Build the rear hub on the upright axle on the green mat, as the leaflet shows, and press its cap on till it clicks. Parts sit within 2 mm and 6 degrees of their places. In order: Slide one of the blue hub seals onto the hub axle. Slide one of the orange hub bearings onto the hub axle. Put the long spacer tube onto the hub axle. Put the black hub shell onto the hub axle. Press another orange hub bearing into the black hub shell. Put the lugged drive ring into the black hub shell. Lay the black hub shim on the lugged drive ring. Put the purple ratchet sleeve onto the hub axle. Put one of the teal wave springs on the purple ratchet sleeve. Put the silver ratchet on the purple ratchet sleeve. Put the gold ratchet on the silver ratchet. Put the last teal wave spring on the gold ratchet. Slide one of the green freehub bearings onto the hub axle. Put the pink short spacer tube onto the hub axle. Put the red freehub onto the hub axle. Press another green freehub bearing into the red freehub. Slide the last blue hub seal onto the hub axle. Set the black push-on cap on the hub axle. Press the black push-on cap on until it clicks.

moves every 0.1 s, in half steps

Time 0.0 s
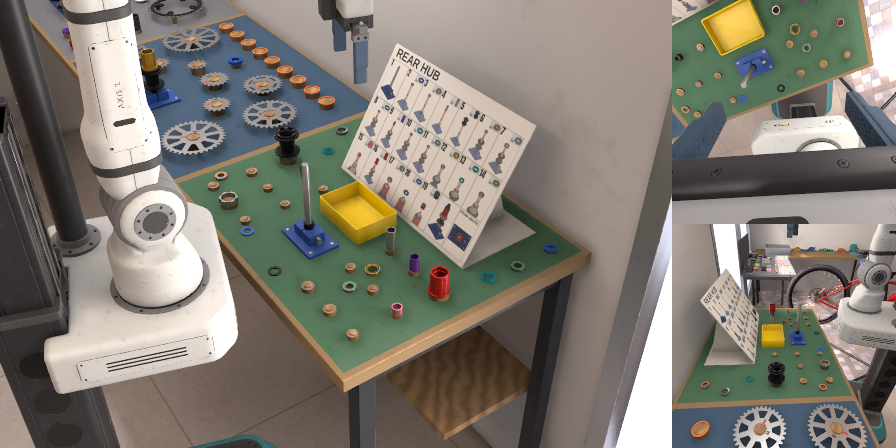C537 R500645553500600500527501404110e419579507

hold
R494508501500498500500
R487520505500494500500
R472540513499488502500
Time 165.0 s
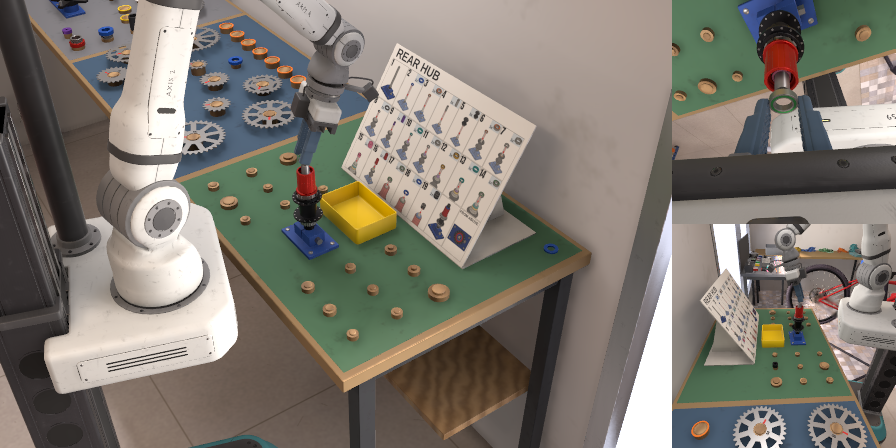C537 R476702571468594490530500405025e444585530

hold
hold
R500508500
R500516502
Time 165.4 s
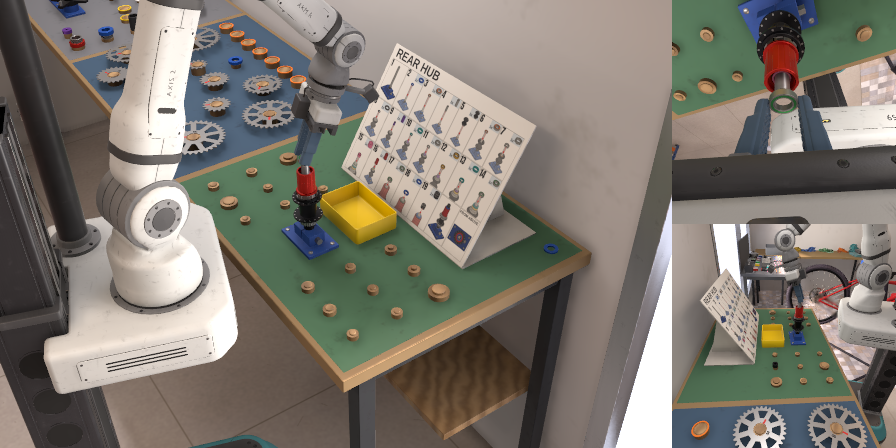C537 R476702571467594490530500405025e445585530

R500520502
R500518500500500500510
R500512500500500500508
R500504500
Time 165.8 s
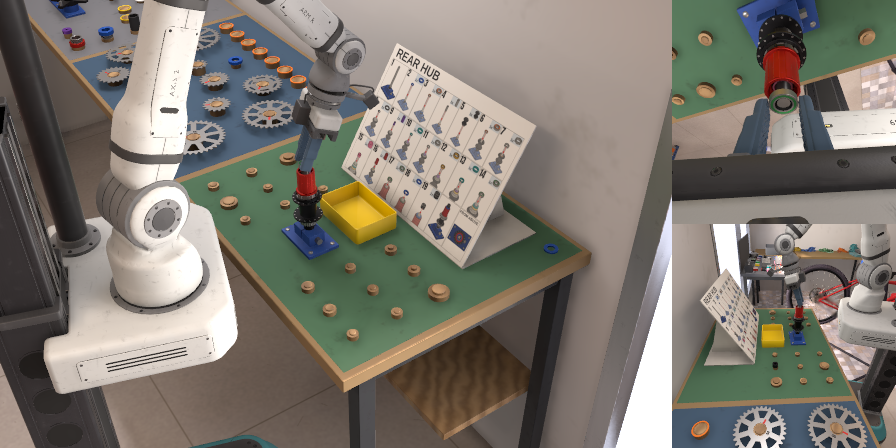C537 R476706572467594489530500405031e446586532

hold
hold
R500488498
R500480500501500498500
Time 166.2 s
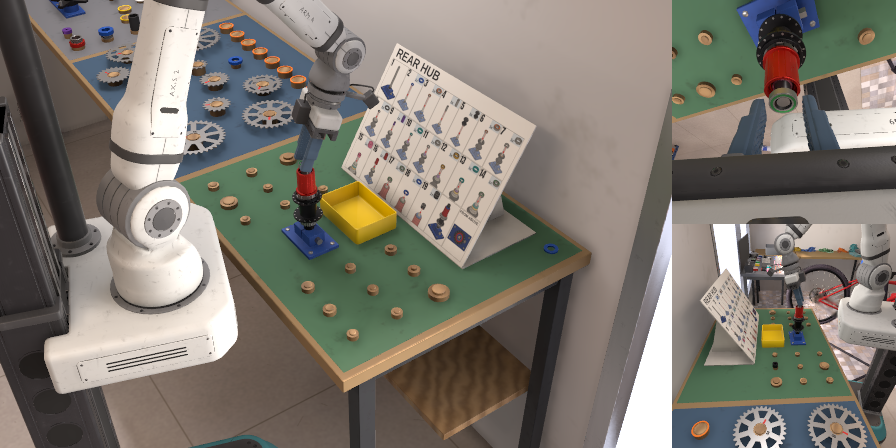C537 R476705571467594489530500405033e446586532

R502480501503500489500
R502490501507500480500
R502496501510500473500
R504498499509500469500
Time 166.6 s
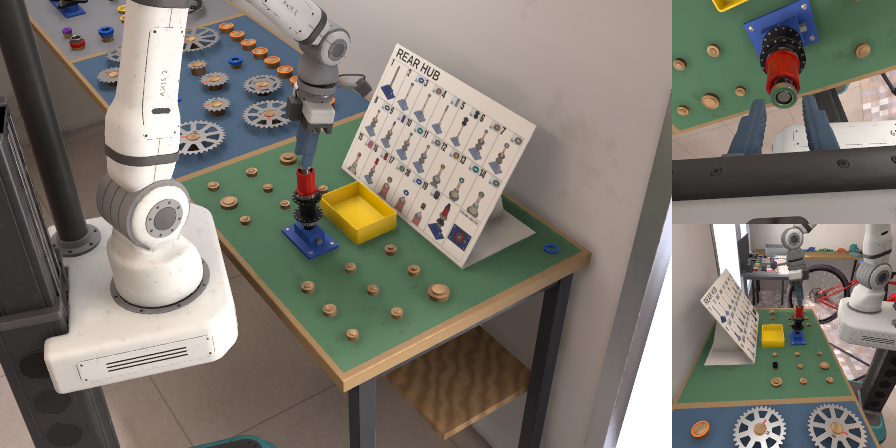C537 R477703572482598495530500405033e440583527

R504500501509500471500
R505500503508500475500
R504500501506500482500
R502500501505500486500
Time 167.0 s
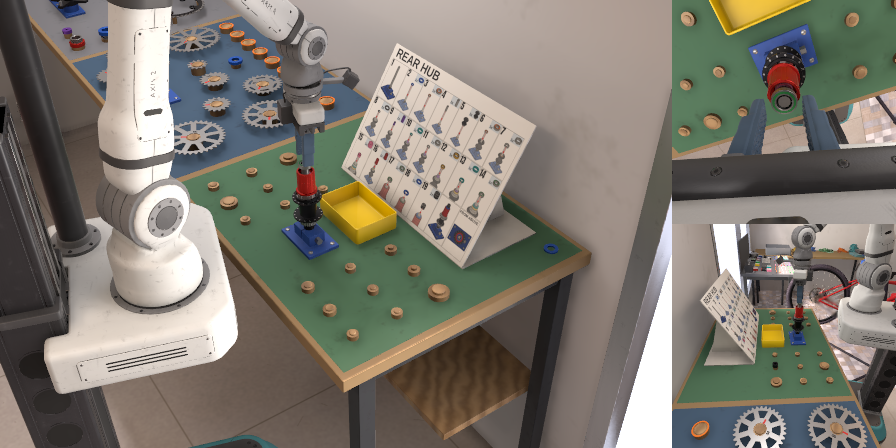C537 R478703572498600500530500405033e433581522

R500500500
hold
hold
R500500500500500500485
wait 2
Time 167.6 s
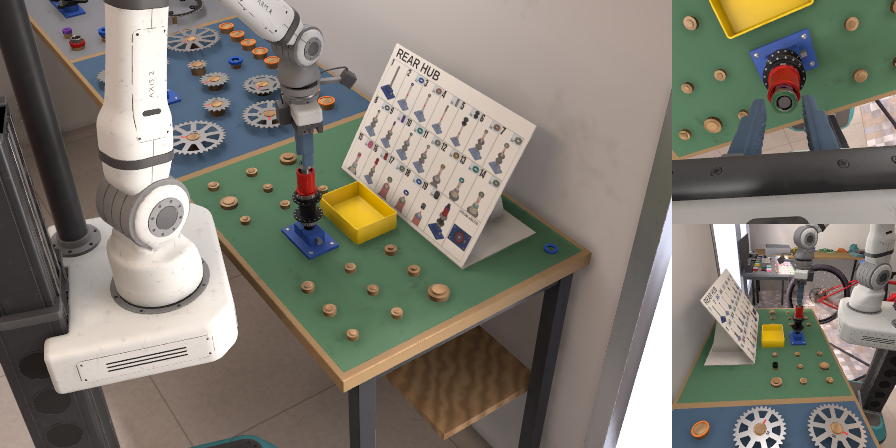C537 R478703572500600500530500405031e432581521

hold
hold
hold
R500504500
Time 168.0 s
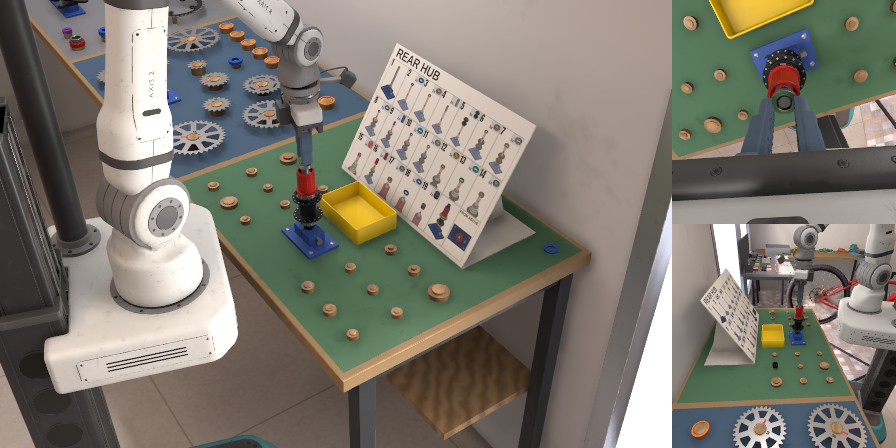C537 R478703572500600500530500405018e432581521

R500514500
R500524500
R500530500
R500530500
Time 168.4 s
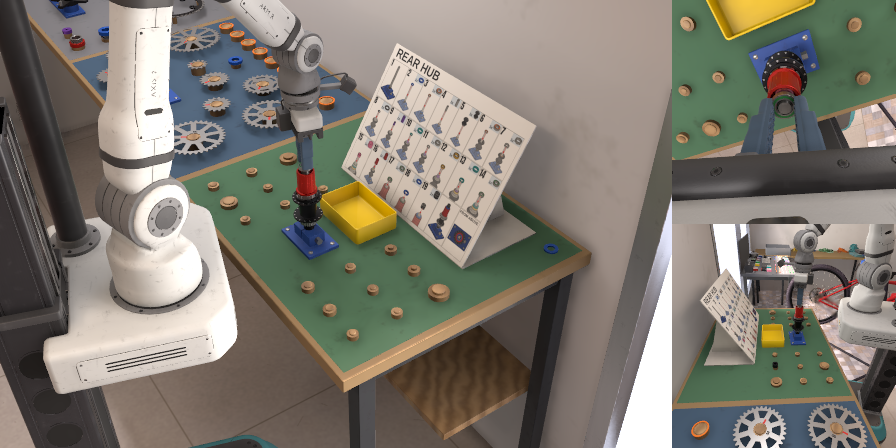C537 R478706572500600501530501405018e434581523

R500532500
R500530500
R500526500
R500522500
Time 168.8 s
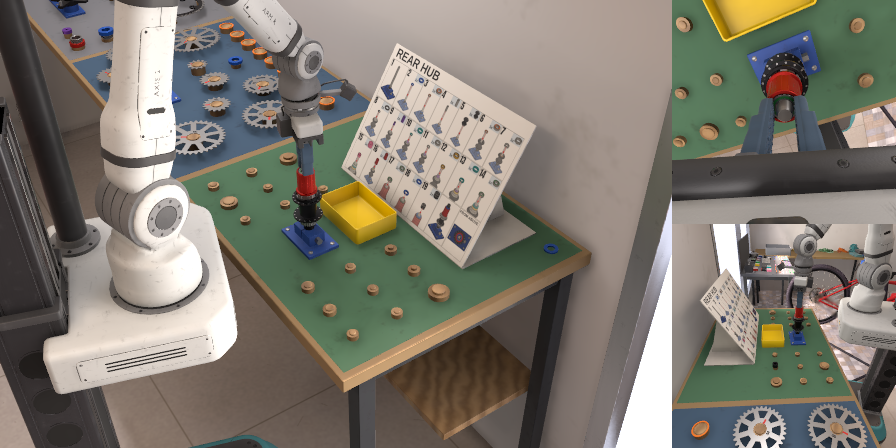C537 R478709572500600501530501405018e435582525

R500522500
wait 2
R500508500
R502490500500498500524
R515466494500496500500
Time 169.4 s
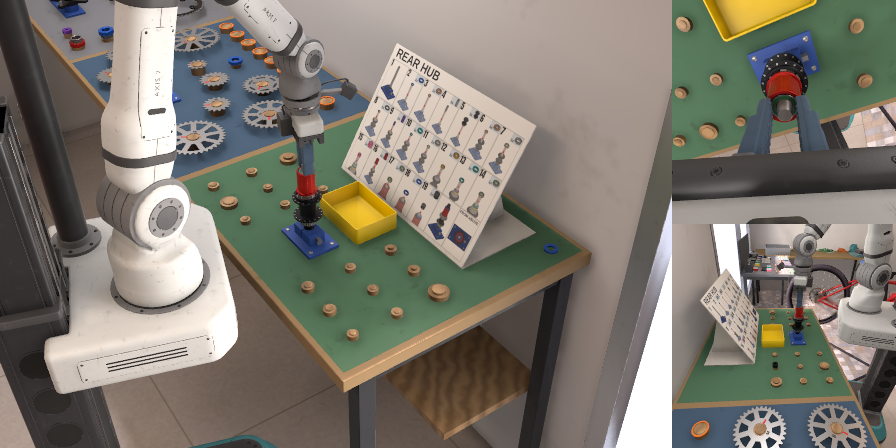C537 R478709572500600500531500405021e435582524

R532450490503492497500
R562470484507484494500
R590500480508478492500
R607520475508474490500
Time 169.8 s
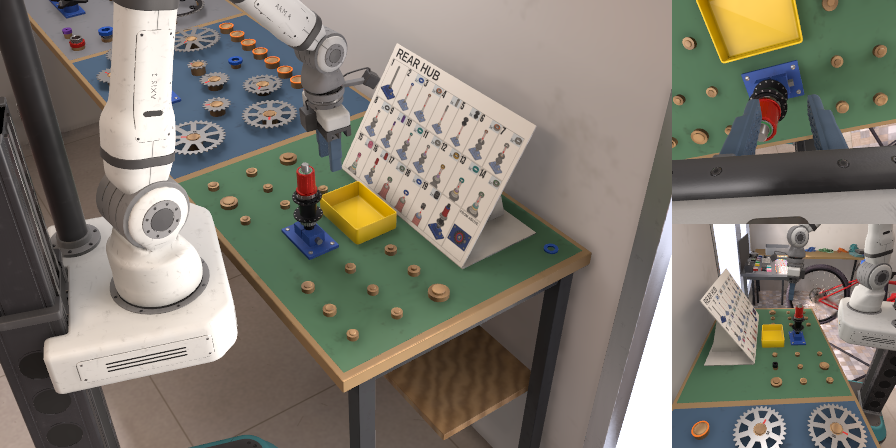C537 R493703569504600505543503410042e436581522

R611524472510472489500
R610524470510472489500
R613526472510472489500
R613526472510470489500
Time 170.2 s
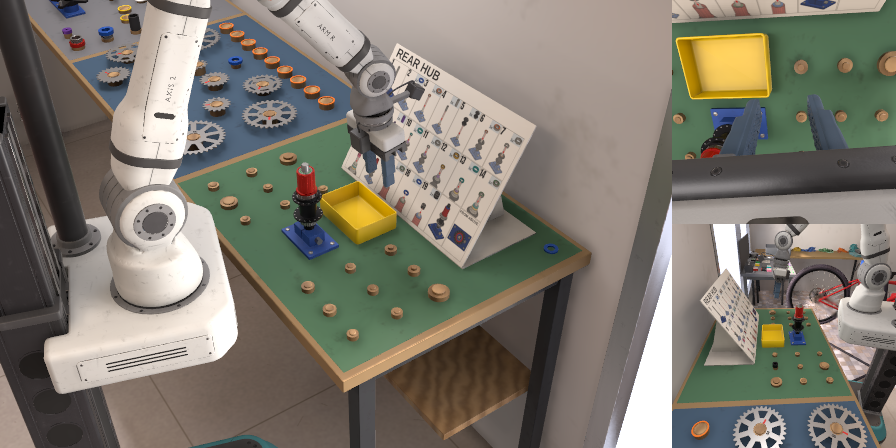C537 R516709563509599514560506420042e449585523

R613526472512470489500
R613524472511472487500
R613526474511472487500
R611526474510472489500
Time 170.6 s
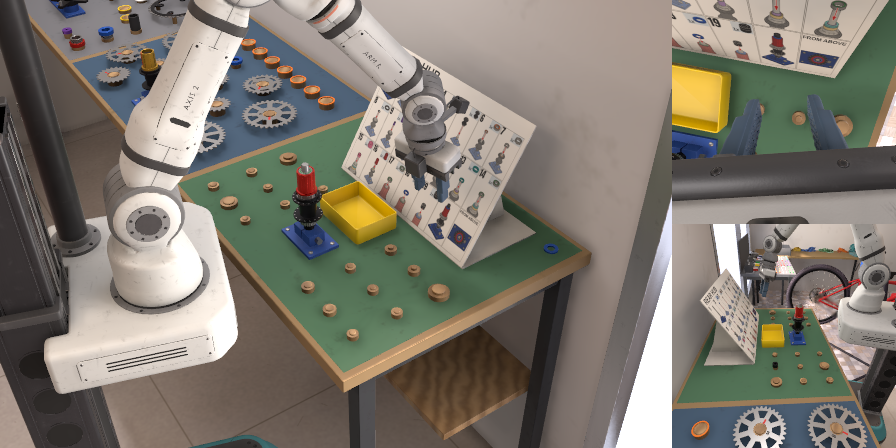C537 R539714557512596524576506435042e465592522

R611524472510470489500
R611524472510470489500
R609524473512472489500
R609526473512472489500
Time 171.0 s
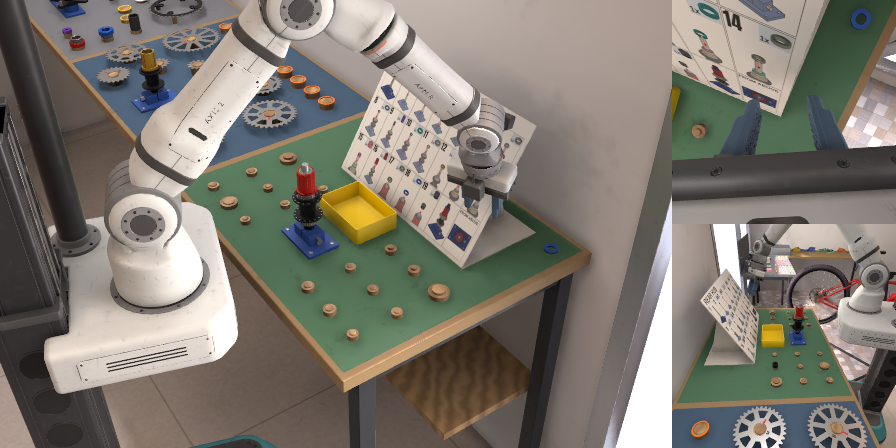C537 R562719551513593534588505453042e482602519

R609526475510472489500
R609530483510472489500
R606536496510476489500
R592548522506482492500
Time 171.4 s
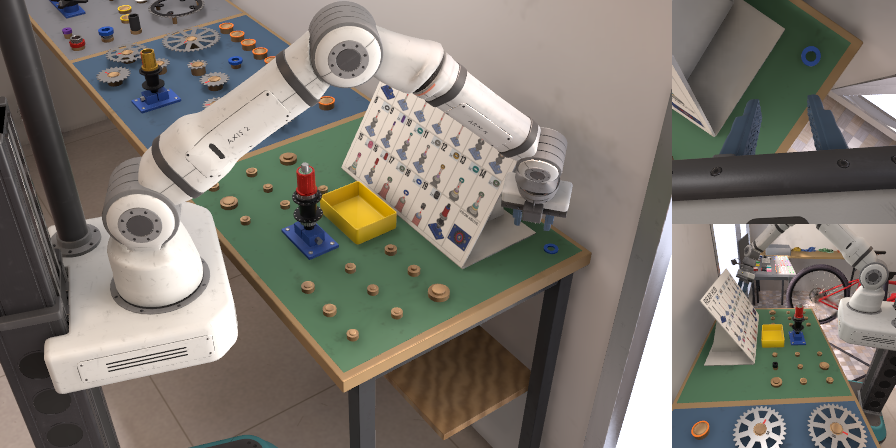C537 R582725548512590542595502469042e499619515

R576558549505490495500
R558566566
R543568565
R526558547
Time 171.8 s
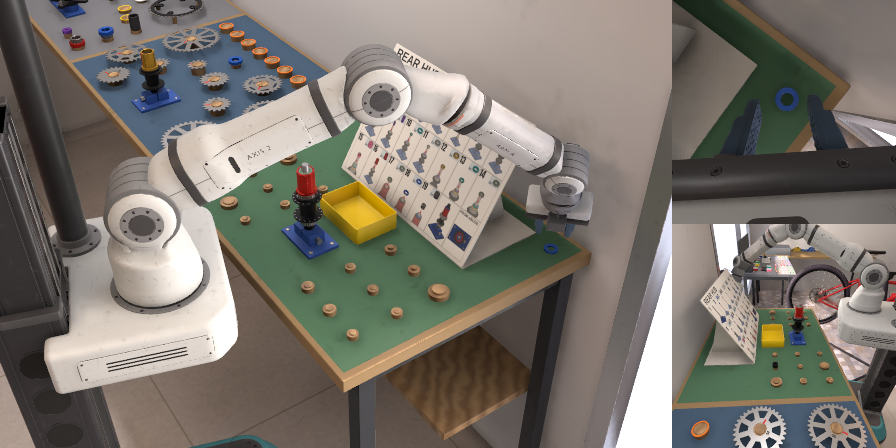C537 R596740561511589544596501474042e509638520

R511542528
R502520510500500498500
hold
hold
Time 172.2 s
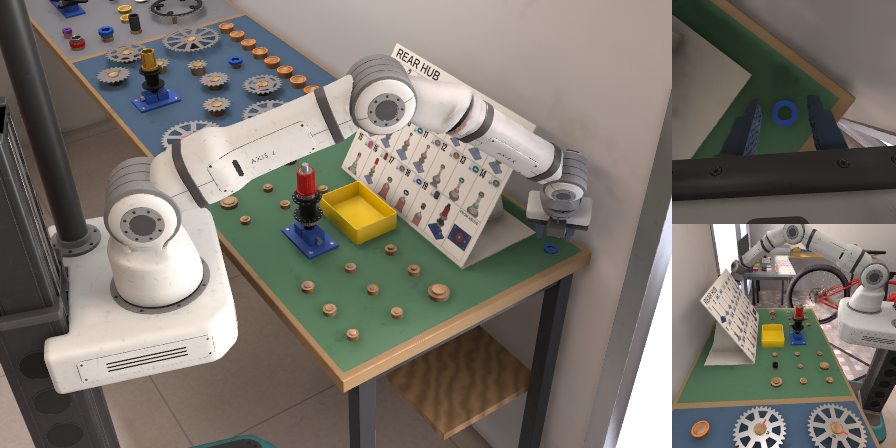C537 R597744563512589544596500474042e511643522

R497512497
R497524495
R500530498
R501526504
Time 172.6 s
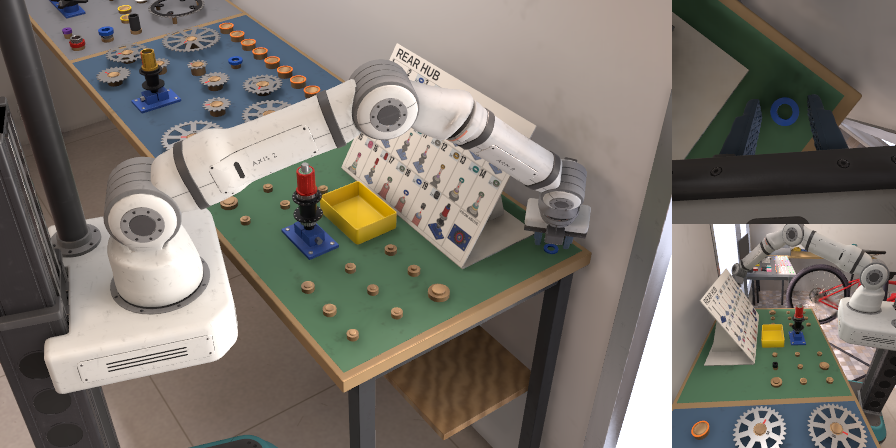C537 R596748562512589544596500474042e512645522

R501516504
hold
hold
R498500500500500500479
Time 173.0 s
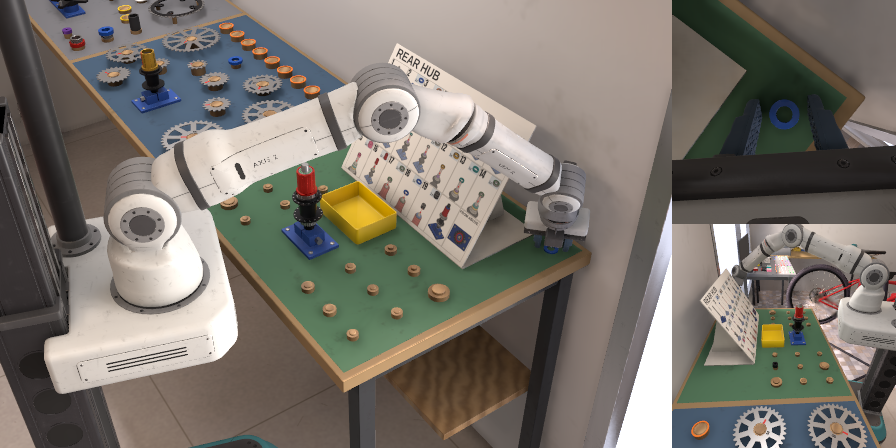C537 R596750563512589544596500474042e512646523

hold
hold
hold
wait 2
R500496498
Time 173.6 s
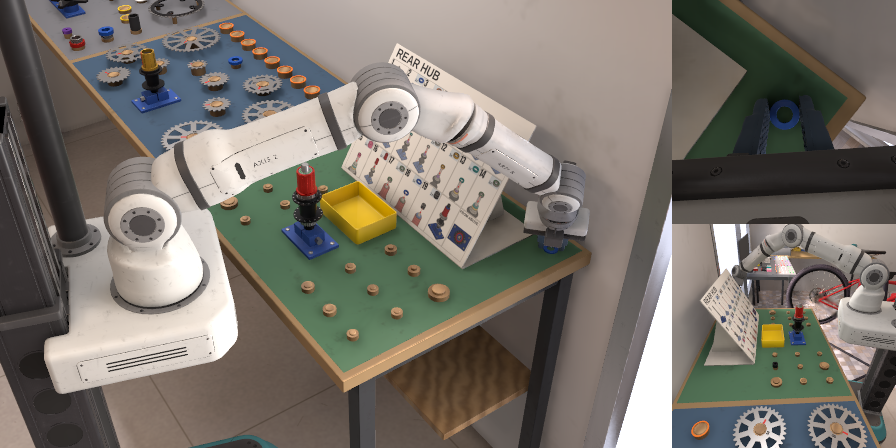C537 R596750563512589544596500474027e512646523

R499486494
R495472487
R487448474
R480428462
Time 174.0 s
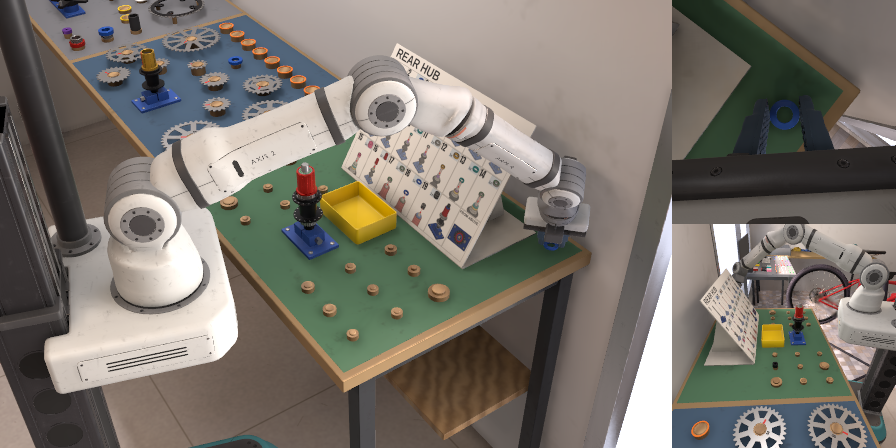C537 R595744560512589544596500474027e511641521

R464418453
R446420456
R428428467500496502500
R412438479500494502500
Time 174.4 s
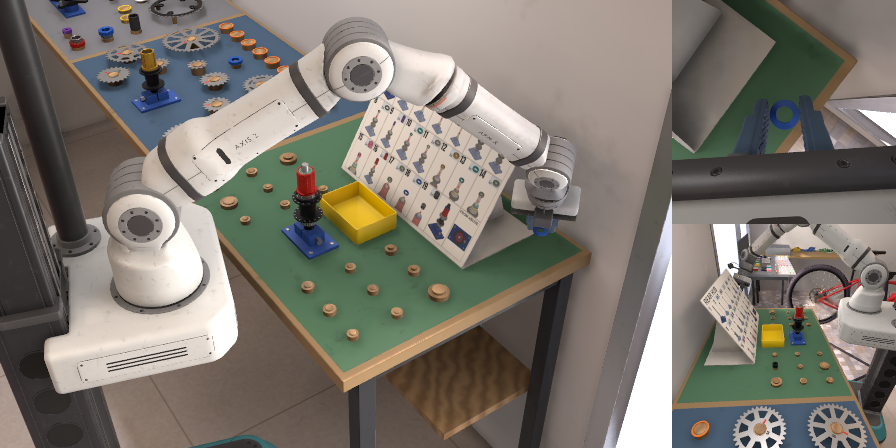C537 R585728551512589544597500474027e502623516

R402450494500490502500
R396456505498486500500
R397460516498484500500
R396464520500484502500
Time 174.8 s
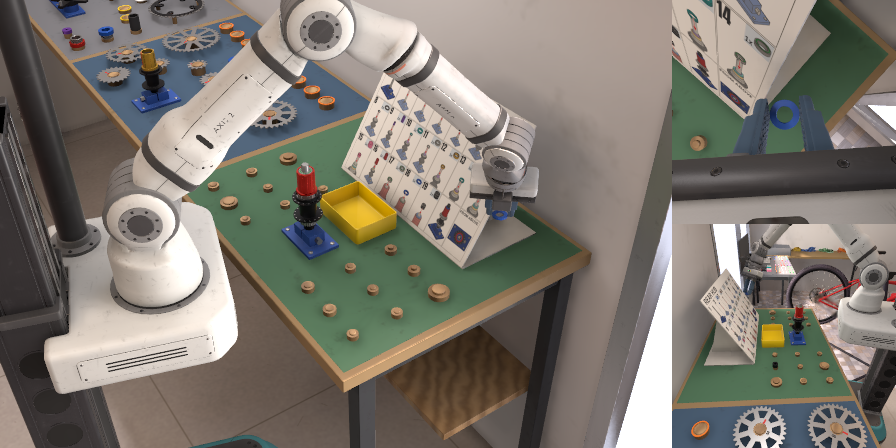C537 R564718552509589544598499482027e488607515

R393468525500482502500
R393470527500482502500
R394470529500482500500
R394472529500482500500
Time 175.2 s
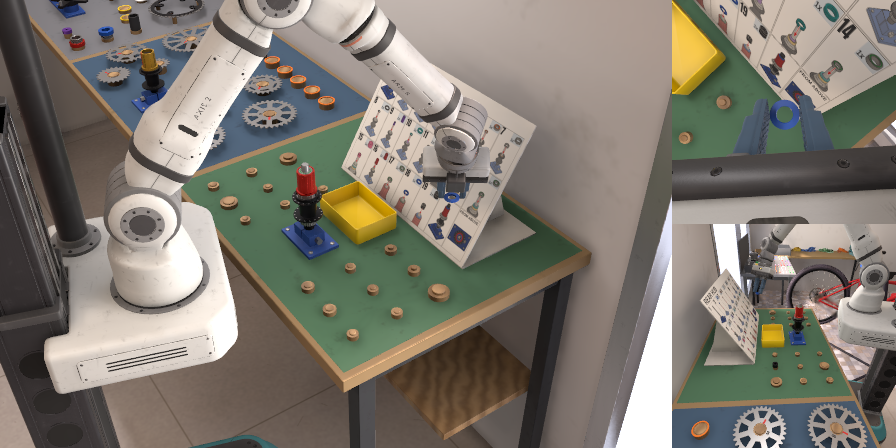C537 R542712557503589545600500494027e474596517

R394474531500480502500
R395474533500480502500
R397474532500482502500
R395474533500482500500
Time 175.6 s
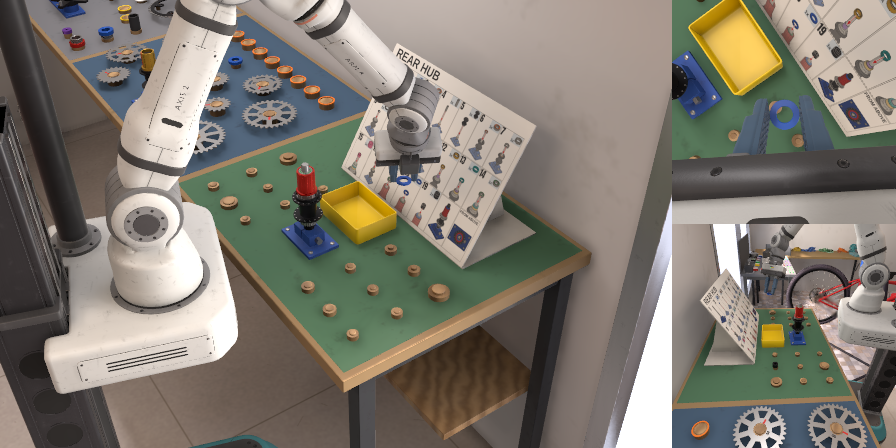C537 R523707562498589545600500506027e459588518

R394476531500482502500
R394478531500482502500
R394482529500482502500
R393484527500482500500
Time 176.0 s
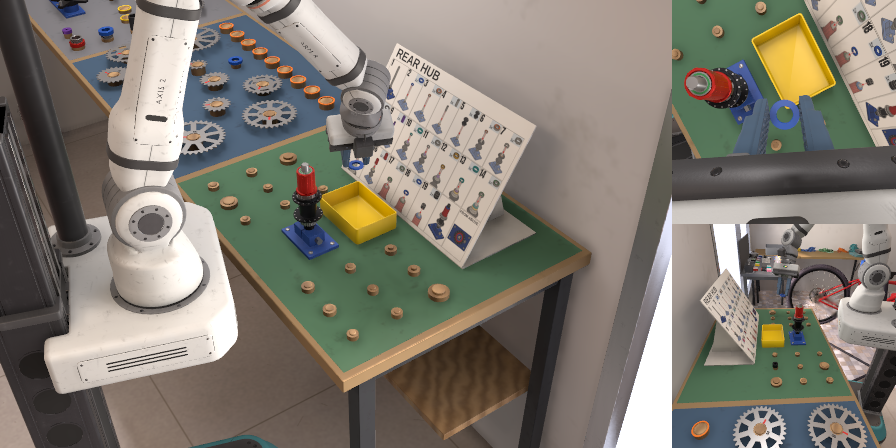C537 R498702569491589544598500520027e444583518

R399486525500484500500
R408492521500486502500
R432498515500490502500
R457502509
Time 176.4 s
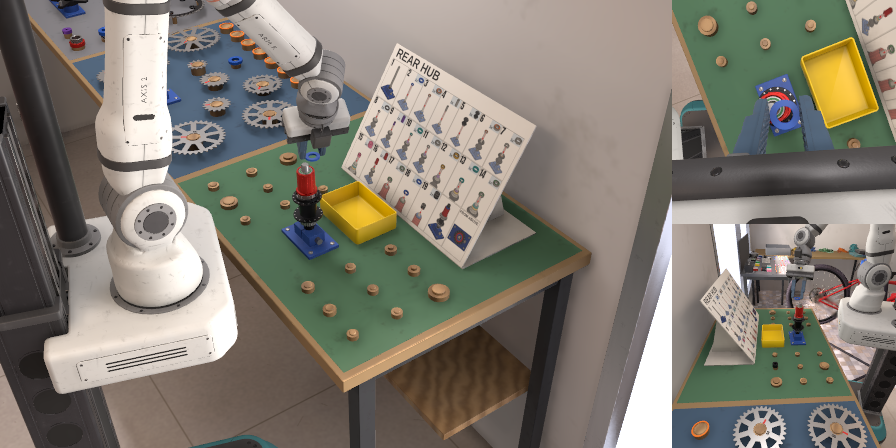C537 R480700574487589543596500530027e433580515

R480502503
R492500500500498500500
hold
hold
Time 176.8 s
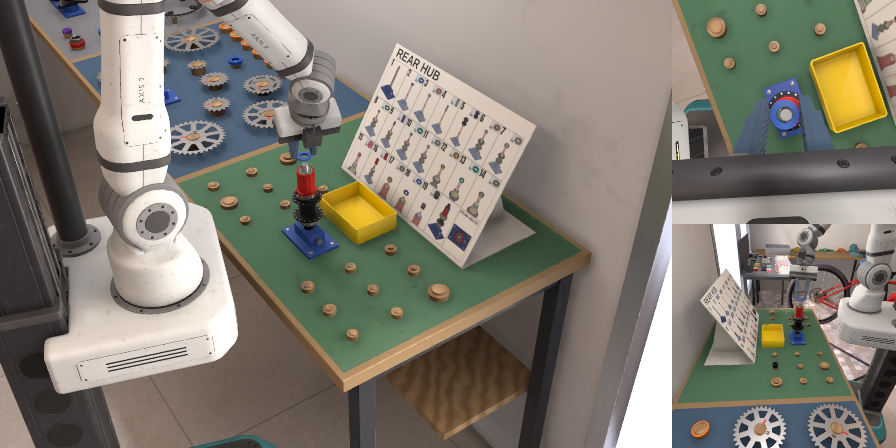C537 R477700574486589543595500531027e431580515

R502510500
R504518499
R502522500
R502518500500500500510
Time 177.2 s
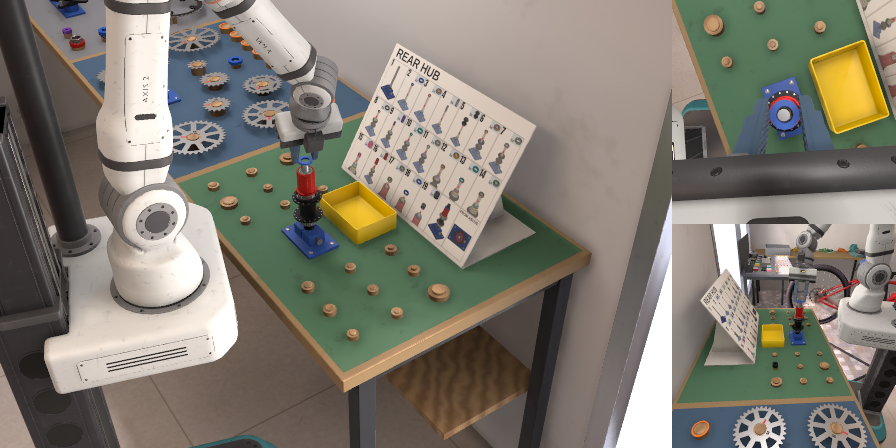C537 R477703574486589543595500531027e434580516

R500512500500500500508
R500504500
hold
R500498500
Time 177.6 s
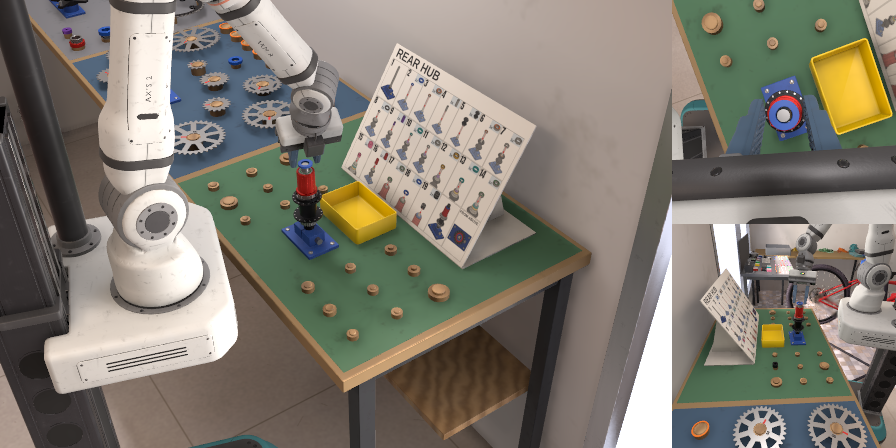C537 R477705574486589543595500531035e435581517

R500490500498500499500
R500482498493500498500
R500486498484500496500
R501494496473500492500
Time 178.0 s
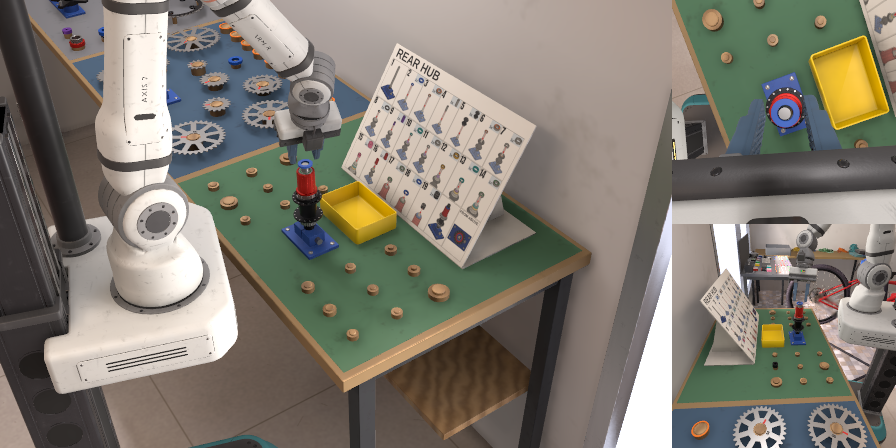C537 R477703573487592538595500531035e432580516

R503500497464500488500
R503500495462500487500
R503500495464500488500
R502500493467502490500
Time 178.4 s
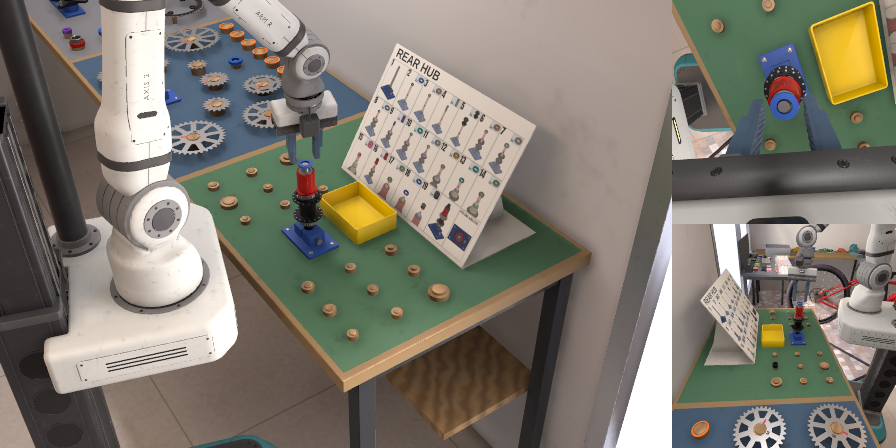C537 R477703573495599514595500531035e431580518

R503500495473502492500
R501500498484500494500
R501500498493500496500
hold
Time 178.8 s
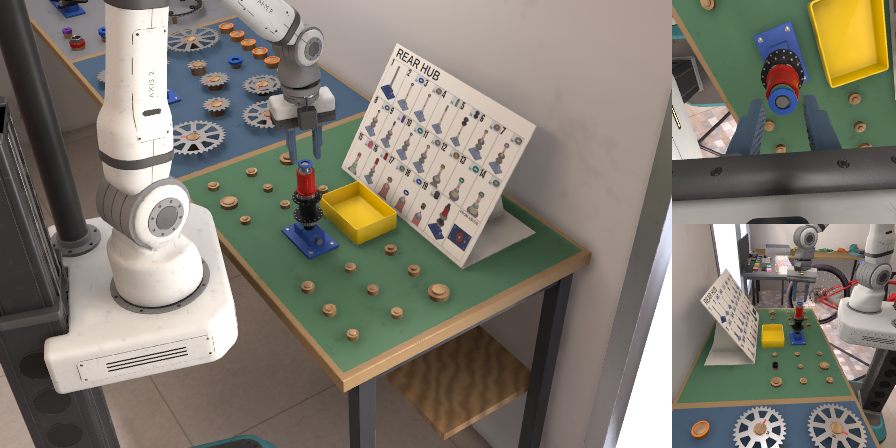C537 R478703572500600500595500531035e432581521

hold
R500500500500500500483
hold
hold
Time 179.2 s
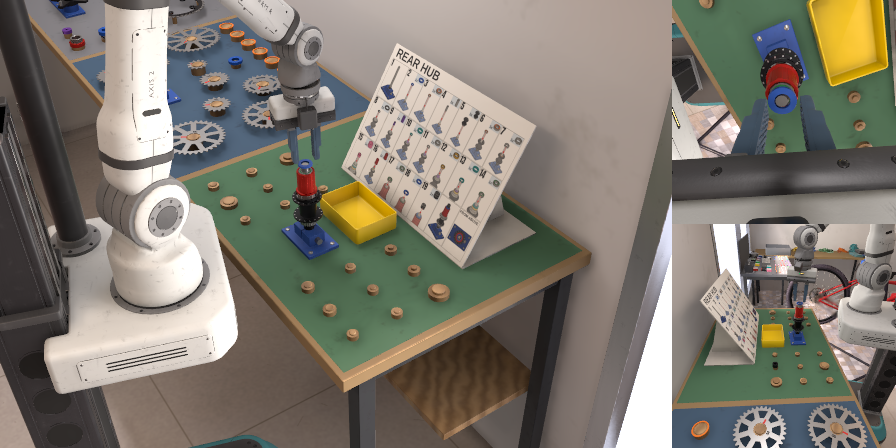C537 R478703572500600500595500530024e432581521

hold
hold
hold
R498502500
R498514500
